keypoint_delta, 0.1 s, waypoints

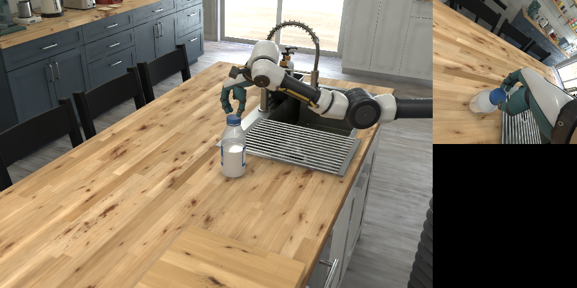R 52 566 1260, 0 100 0, -67 0 75, 27, tips 15 27 123, 24 69 125, 6 70 125, -10 40 65, -22 40 59. Camera 1710, 0 48 88, 100 1 0

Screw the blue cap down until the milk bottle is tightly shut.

R498499501521501533481501468t499496501i500501501m500501500r499500501l501499501
